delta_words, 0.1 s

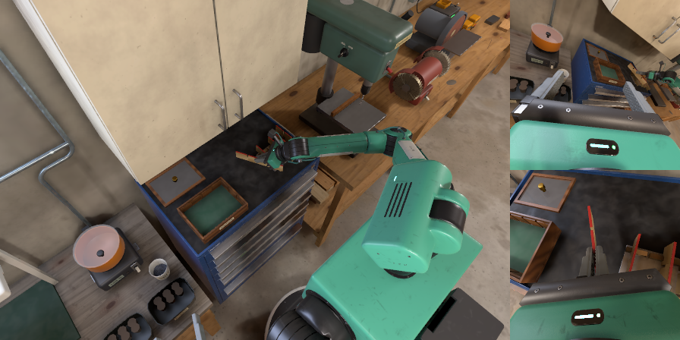R 7 1038 759, -70 67 27, 36 0 93, 4. L -204 887 107, -33 27 90, 83 -37 42, 110. Base. Camera 1134, -1 83 56, 100 1 0

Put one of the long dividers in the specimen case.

R left 24 up 1 near 29 ccw 9 close 4 L right 0 tipaway 0 B500500500
